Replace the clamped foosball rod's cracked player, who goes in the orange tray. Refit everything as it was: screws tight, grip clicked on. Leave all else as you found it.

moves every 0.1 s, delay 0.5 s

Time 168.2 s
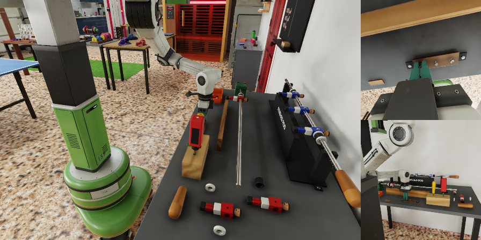C530 R531631472500600500473500404008e480559536

R531486522
R537487527
R541487529
R542487530
R542486530
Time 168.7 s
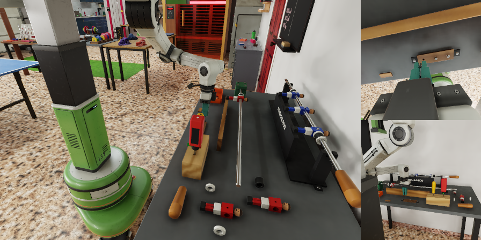C530 R536619476500600500473500404008e483554539

R542486530
R542486529
R542487529e523483499
R542487529
R540487529
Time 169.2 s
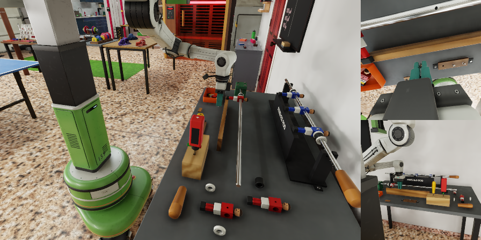C530 R555613489499600500473500404008e490548541

R536489526
R528497521
R520506514
R511511508
R504511503
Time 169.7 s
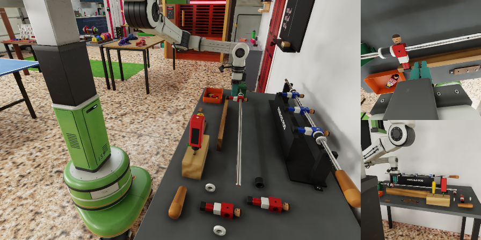C530 R577606505499600500473500404008e502540540

R500507500
hold
hold
hold
R500502500
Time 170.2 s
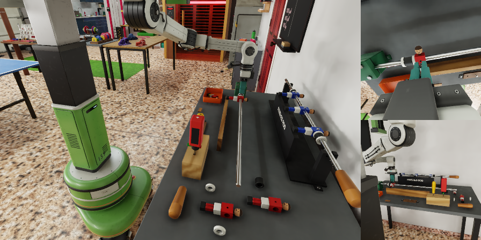C530 R589607513500600500473500404008e510538536

R500505500
R500506500
R500506500
R500506500
R499505500
R499503500
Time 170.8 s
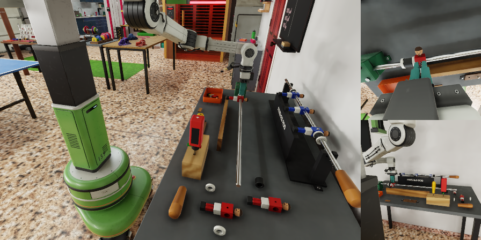C530 R589609513500600500473500404008e510539536

hold
hold
hold
R500500500
R500501500500500500512
